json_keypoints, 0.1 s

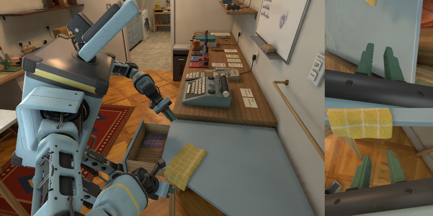R 376 -279 764, 54 30 -78, 72 -65 24, 28. L 468 113 823, 54 -47 -70, -53 45 -72, 19. Base. Camera 312 -733 1459, 10 83 -55, 99 -14 -4
{"right": {"points": [310.7, -314.7, 858.2, 358.5, -262.7, 758.2, 393.2, -294.4, 770.0]}, "left": {"points": [402.8, 169.2, 907.1, 457.5, 121.8, 809.3, 478.5, 104.0, 837.7]}, "base": [0.0, 0.0, 0.000]}

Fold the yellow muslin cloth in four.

{"right": {"points": [320.9, -322.4, 861.6, 360.7, -265.2, 761.0, 394.9, -298.9, 767.0]}, "left": {"points": [398.4, 174.5, 911.3, 452.9, 126.9, 813.5, 473.9, 109.1, 841.9]}}
